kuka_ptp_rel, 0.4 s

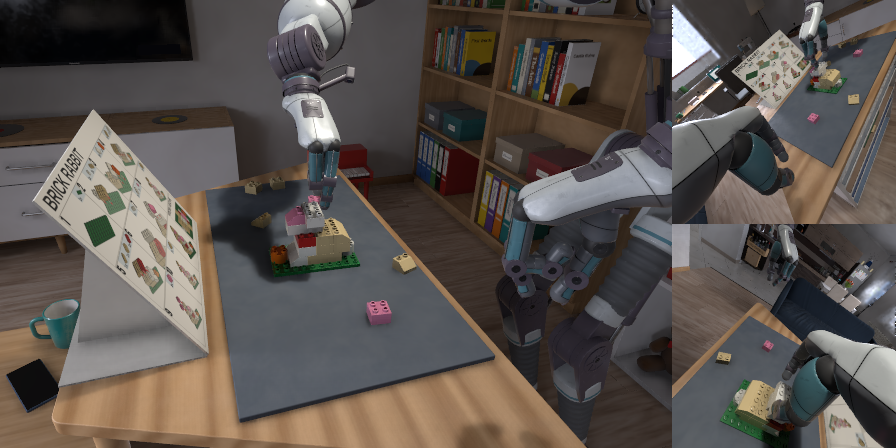R joints 102 45 -100 104 100 -40 -34, 647 -45 145, 1 3 -100, 12 99 4, 23, tips 21 28 153, 22 88 155, 9 54 93. L joints 65 89 -65 131 64 -38 17, 510 347 178, 0 0 -100, -85 53 0, 4, tips 22 -40 153, 24 -75 155, 9 -54 93. Torso joints 486. Camera 864 662 471, -29 -84 -47, -95 32 1

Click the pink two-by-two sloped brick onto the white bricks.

R: PTP_REL {A1 -2.36, A2 1.37, A3 -4.62, A4 5.91, A5 -9.28, A6 5.44, A7 6.97}
R: GRIP(22.9)
L: GRIP(3.4)
